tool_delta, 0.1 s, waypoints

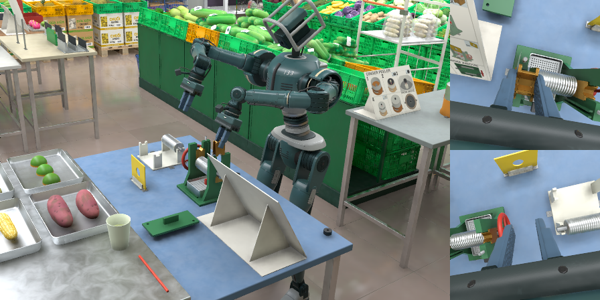R -157 695 2042, -36 90 -23, -55 0 84, 31. L 0 764 1814, -36 90 -24, -55 1 84, 25. Base. Camera 1861, 1 40 92, 100 -3 0

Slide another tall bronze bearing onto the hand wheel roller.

R500500501501500499500 L499498501499500499475 B500501500
